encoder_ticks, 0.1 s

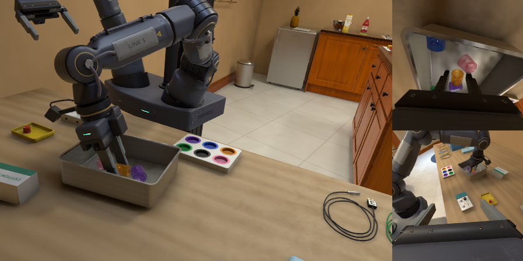R joints -14 17 -11 97 42 70 85, 445 -49 1051, -1 83 -56, 99 -6 -11, 110. L joints 16 53 20 57 -54 86 128, 584 369 844, -16 30 -94, -89 -46 0, 40. Torso joints 428. Camera 955 786 1202, -77 -48 -42, -57 81 11
1885,2246,1925,3146,2526,2844,3012,110,2230,2654,2273,2698,1435,3022,3501,40,428

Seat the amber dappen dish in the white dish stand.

1885,2246,1924,3146,2526,2844,3012,110,2230,2653,2273,2698,1435,3023,3501,23,428
